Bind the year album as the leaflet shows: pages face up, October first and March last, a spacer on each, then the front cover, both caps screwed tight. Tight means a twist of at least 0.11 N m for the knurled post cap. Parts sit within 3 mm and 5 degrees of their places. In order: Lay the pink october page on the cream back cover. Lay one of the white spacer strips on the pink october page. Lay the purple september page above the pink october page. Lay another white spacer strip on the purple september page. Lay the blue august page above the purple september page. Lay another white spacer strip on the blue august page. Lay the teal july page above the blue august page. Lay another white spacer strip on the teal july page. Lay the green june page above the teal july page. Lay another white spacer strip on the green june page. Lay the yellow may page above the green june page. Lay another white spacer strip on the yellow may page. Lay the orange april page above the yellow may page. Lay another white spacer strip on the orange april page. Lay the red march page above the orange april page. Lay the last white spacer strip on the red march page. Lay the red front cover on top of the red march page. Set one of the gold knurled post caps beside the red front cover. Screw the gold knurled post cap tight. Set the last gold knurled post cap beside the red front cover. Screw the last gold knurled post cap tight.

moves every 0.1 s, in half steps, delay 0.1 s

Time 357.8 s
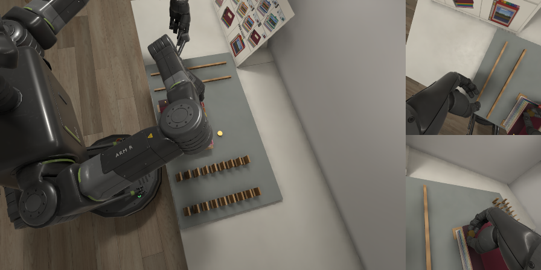C571 R506678350500600500583500445011t515533624i523559625m506559625r490543556l478542551e498606290 L492662398485567428484426435015t515468625i524438626m506438626r490459566l479460559e418627426

R498498496500506500500
hold
hold
R500496496500496500500t500506498i500498499m500496498
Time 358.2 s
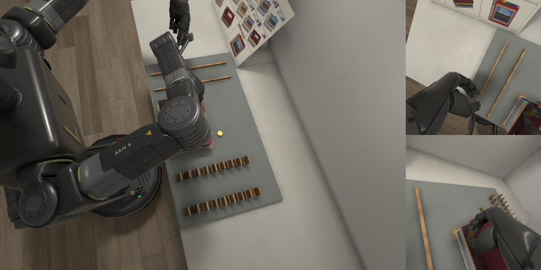C571 R506678350500600500582500442011t515533624i523559625m506559625r490543556l478542551e498606291 L492662398485567428484426435015t515468625i524438626m506438626r490459566l479460559e418627426

R500496496500494500500t500499500i500499500m500499500
Ri500501500m500501500
R498498498502494500500t500499500i500502500m500502500
R498498498500478500500t500499500i500503500m500503500
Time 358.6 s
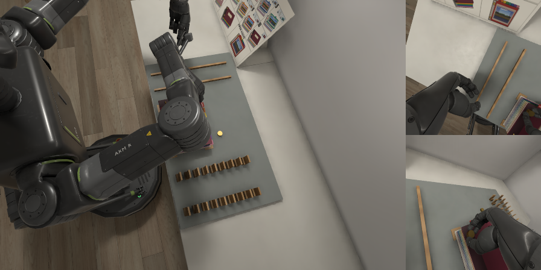C571 R506678350500600500584500445015t515531624i524560625m506560626r490543556l478542551e499606290 L492662398485567428484426435015t515468625i524438626m506438626r490459566l479460559e418627426

R500498498500456500500t500498500i500503500m500503500
R500498498500426500500t500495500i500506500m500507500r500498504l501498503e518478449
R500498496502398500500t500496500l500499503
R498496496500384500500r500498507l500499503
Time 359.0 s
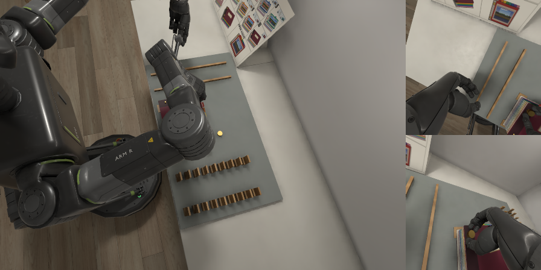C571 R506678350500600500600500490025t515527624i524566625m506567625r490542559l478541553e502603281 L492662398485567428484426435015t515468625i524438626m506438626r490459566l479460559e418627426

R498498496500382500500m501501500r500500504l501497503e528494403
R500498498500382500500r500500504l501498504
R500498498502384502500e520508401
R498496498502396502500r500500502e511502424
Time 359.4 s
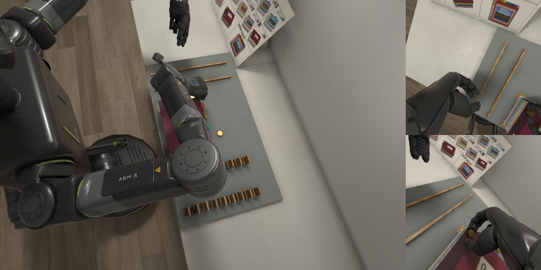C571 R506678350500600499575501566027t515526624i524567625m506568626r490541564l479539557e507603262 L492662398485567428484426435015t515468625i524438626m506438626r490459566l479460559e418627426

R498496498502410502500l500500502e502494446 Le504498498
R500496498502420500500r500499501
R500500498502426500500r500499501
R502500498502432502500
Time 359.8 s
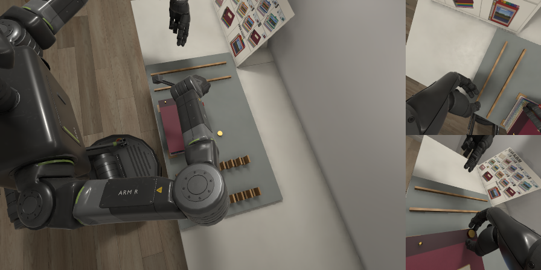C571 R505678350500600499525501597027t515526624i524567625m507568626r490540566l478539559e508603253 L492662398485567428484426435015t515468625i524438626m506438626r490459566l479460559e418627426

R502496500502434502500e513552485
R500496500500432500500e518580489
R498498498500428500500
R500498496502422500500
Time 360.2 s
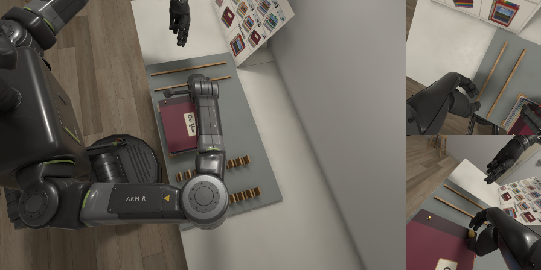C571 R506678350500600499478501598027t515526624i524567625m507568626r490540566l478539559e510616251 L492662398485567428484426435015t515468625i524438626m506438626r490459566l479460559e418628426

R498498498502412500500e504558542
R498500498500398500500
R498498500500386500500e490534596
R498500500500382500500
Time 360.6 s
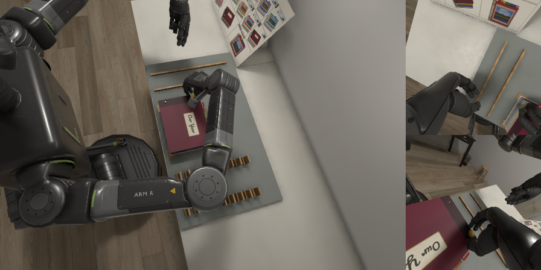C571 R506678350500600499421500561027t515526624i524567625m507568626r490540566l478539559e510626263 L492662398485567428484426434015t515468625i524438626m506438626r490459566l479460559e418627426

R498498500500380500500
R498498498500380498500e459498626
R498498496500392498500
R498496496498414498500
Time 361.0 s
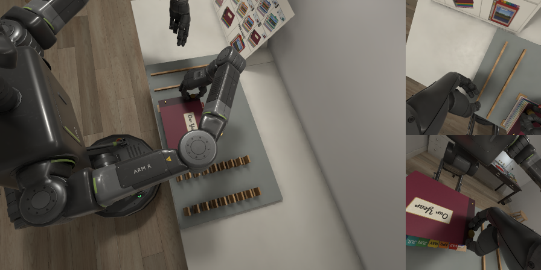C571 R505678350499600501401499484027t515526624i524567625m507568626r490540566l478539559e504627286 L492662398485567428484426435015t515468625i524438626m506438626r490459566l479460559e418627426

R500498496498442498500
R502498498498472496500
hold
R500498496
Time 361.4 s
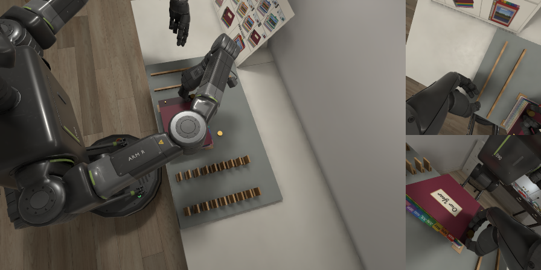C571 R506678350500600500408500460027t515526624i524567625m507568626r490540566l478539559e500627293 L492662398485567428484426435015t515468625i524438626m506438626r490459566l479460559e418627426

hold
hold
R500498498500502500500t500501501i500499501m500497500
R500500498500504500500t500504501i500496501m500494500
Rt500505500i500495500
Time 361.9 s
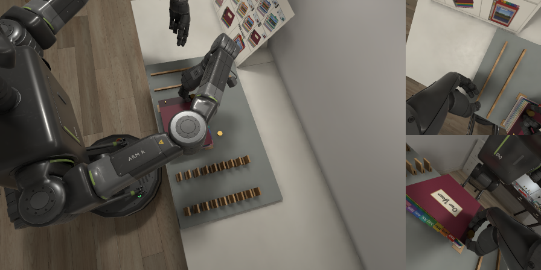C571 R506678350500600500408500461025t515526625i524567626m507566626r490540566l478539559e500627293 L492662398485567428484426435015t515468625i524438626m506438626r490459566l479460559e418627426

Rt500506500i500493500m500494500
Rt500506500i500494500m500494500
R498496496502504500500t500505500i500494500m500499500
R498498496502520500500t500502499i499498499m500498499
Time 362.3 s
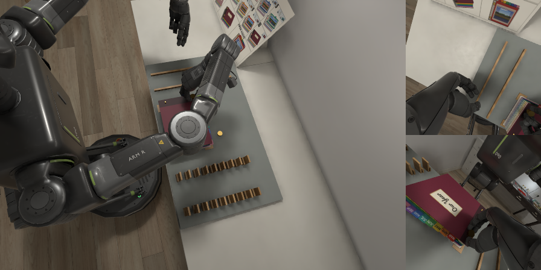C571 R506678350500600500408500462014t515531625i524560626m507560626r490540566l478539559e500627292 L492662398485567428484426435015t515468625i524438626m506438626r490459566l479460559e418627426

R500498496500544500500t501508497i499496498m499495497r500500499e519498465
R500498498500576500500t501513496i499495498m499493497r500500497l501501497
R500498498500602500500
R498496496502616500500t502512496i498494498r500500497e542502386
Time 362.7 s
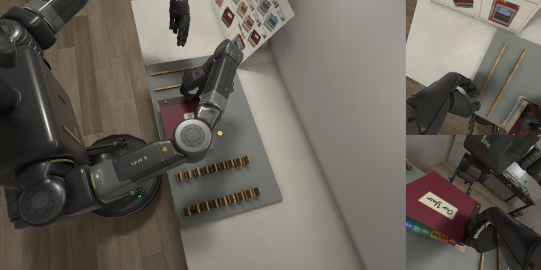C571 R506678350501600499400501499011t514533624i524559626m506559625r490540564l479539557e506628279 L492662398485567428484426435015t515468625i524438626m506438626r490459566l479460559e418627426

R498496496502618500500t502513496i498492498m500494498r500500497l501501498
R498496498502620500500t503514495i498492497m500493497l501501498e522478389
R498496498502618500500r500500497l500500498
R498496498502602500500l500500498e501446428
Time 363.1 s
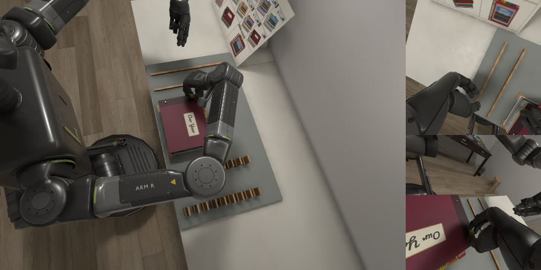C571 R506678350501600499432501573010t514533624i524559625m506559625r490540561l479540555e511623257 L492662398485567428484426435015t515468625i524438626m506438626r490459566l479460559e418627426

R498496498502588500500r500501497l500500498
R500496498502580500500e489420480
R498496498502574500500r500501498l500501498
R498496498502568498500
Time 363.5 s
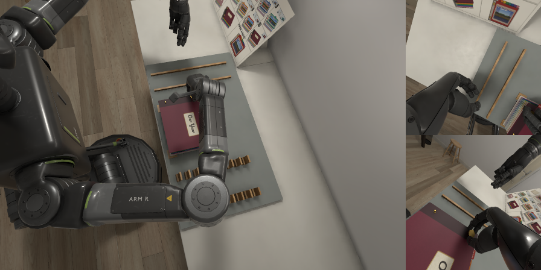C571 R506678350500600499488501599010t514533624i524559625m506559625r490541558l479540552e509608251 L492662398485567428484426435015t515468625i524438626m506438626r490459566l479460559e418627426

R498496498500564500500e489452514
R498496498500566500500r500501499l500501499e497484516
R498498498500572500500
R498496498500578500500
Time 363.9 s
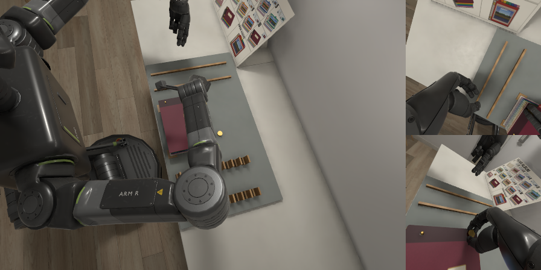C571 R506679350500600499533501594010t514533624i524559625m506559625r490542556l478542551e507602254 L492662398485567428484426435015t515468625i524438626m506438626r490459566l479460559e418627426

R498496500500586500500e494492552
R500496500500600500500e487486575
R500496500500612498500
R500496500500620498500e474496603
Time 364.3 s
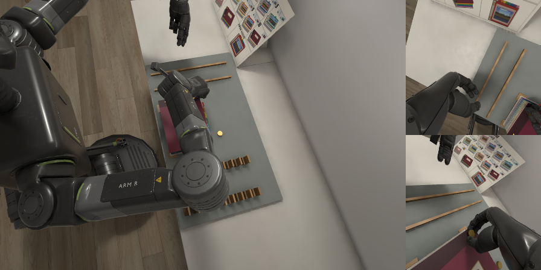C571 R506678350499600500583501556010t514533624i524559625m506559625r490542556l478542551e505600267 L492662398485567428484426435015t515468625i524438626m506438626r490459566l479460559e418627426

R498496498498620500500
R500496498498620500500e468512599
R498496498498612500500
R498496498498590500500
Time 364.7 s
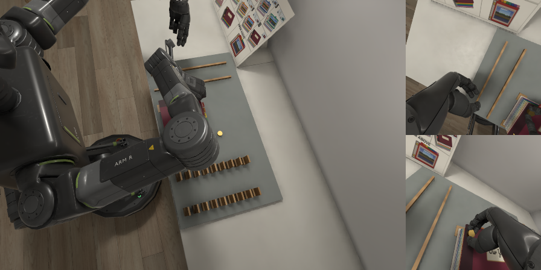C571 R506679350500600501597500477011t514533624i524558625m506559625r490542556l478542551e500602286 L492662398485567428484426435015t515468625i524438626m506438626r490459566l479460559e418627426

R498496496498562500500
R498496496500530500500
R498496496500510502500
R498496496500502502500t503513497m500495498r499501500
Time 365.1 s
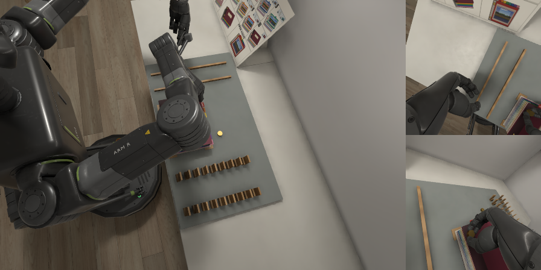C571 R506679350500600500582500443011t514533624i524558625m506559625r490542556l478542551e498605291 L492662398485567428484426435015t515468625i524438626m506438626r490459566l479460559e418627426

Rt503510498i499494499m500496499
Rt502509498i499495499m500497499r500501500
R498496498500498500500t501504499i499498499m500498499
R500496498500496500500t500500499i500500499m500500499r500499500
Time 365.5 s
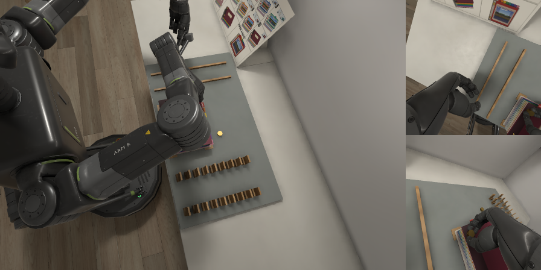C571 R506678350500600500582500443011t515533624i524559626m506559626r490543556l478542550e498605291 L492662398485567428484426435015t515468625i524438626m506438626r490459566l479460559e418627426

R500496498500496500500t500499499i500501499m500501499r500499500
R498496498500496500500t500498500i500501500m500501500
R498498498500482500500t500498500i500502500m500502500
R500498498500462500500t500496500i500505500m500505500e507488480
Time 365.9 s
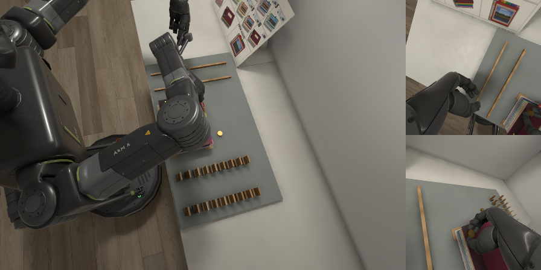C571 R506678350500600500584500446016t514531624i524561625m506561625r490542556l478542550e498605290 L492662398485567428484426435015t515468625i524438626m506438626r490459566l479460559e418627426

R500498496500432500500t500496500i499507500m500508500r500499502l500499501
R500498496500402500500i499505500r500498506l501498505e523472431
R500498496500386500500i500502500m500502500r500499505l501497505
R498498496502384500500t501499500l501499505
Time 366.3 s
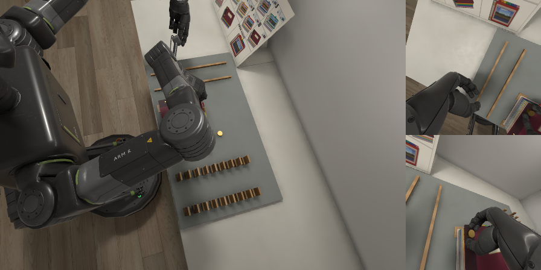C571 R506678350500600499600500497026t514527624i523568625m506569625r490540560l478540554e502600278 L492662398485567428484426435015t515468625i524438626m506438626r490459566l479460559e418627426

R498498498502384502500r500500502l500500504e528504399
R498498496500382502500r500500502l500500504
R500496498502392500500r500500502l500500502e513504415
R498498496502408500500r500500502e504496442
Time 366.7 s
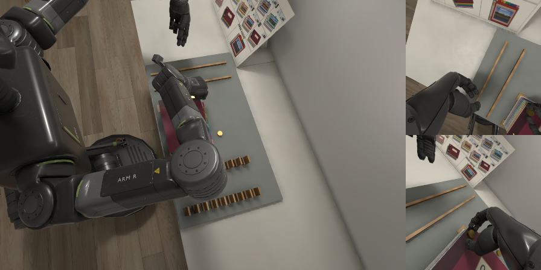C571 R505678350500600499571501571027t515526624i524567625m506568625r490540563l478539559e507601259 L492662398485567428484426435015t515468625i524438626m506438626r490459566l479460559e418627426

R500498498502420500500r500500502
R500498498500426502500r500500502
R502496500502432502500
R500498500502436500500e515554481
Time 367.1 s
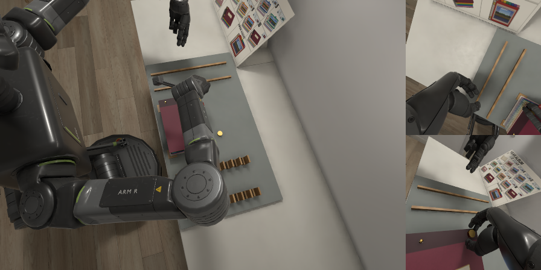C571 R505678350500600499522501597027t515526624i524567625m506568625r490540566l478539559e508603253 L492662398485567428484426435015t515468625i524438626m506438626r490459566l479460559e418628426

R502498498502436500500
R500498496500428500500
R500498496500422500500
R498500498500416500500
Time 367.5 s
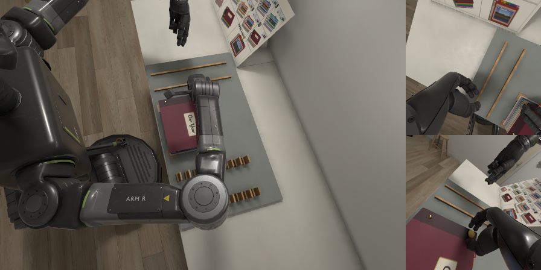C571 R506678350500600499475501597027t515526624i524567625m506568625r490540566l478539559e511617252 L492662398485567428484426435015t515468625i524438626m506438626r490459566l479460559e418628426

R498498500500404500500
R498498500500388500500e493542588
R498498500500382500500
R498498500500382500500e472512619
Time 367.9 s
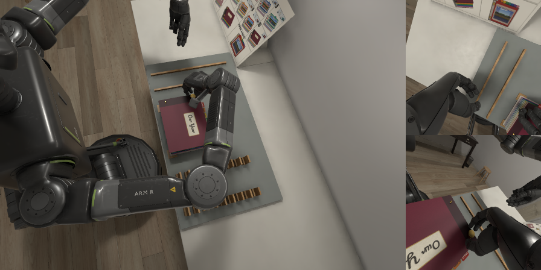C571 R506678350500600500418500558027t515526624i524567625m506568625r490540566l478539559e510626267 L492662398485567428484426434015t515468625i524438626m506438626r490459566l479460559e418627426

R498500498500382500500
R498498498500386498500e454494618
R498498496498406498500
R500496496498432498500
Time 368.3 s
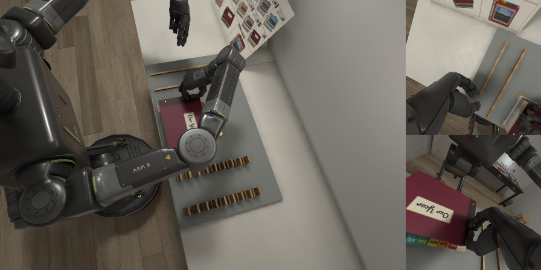C571 R505678350499600501402499481027t515526624i524567625m506568625r490540566l478539559e502626289 L492662398485567428484426435015t515468625i524438626m506438626r490459566l479460559e418627426

R502498496498464498500
hold
hold
hold
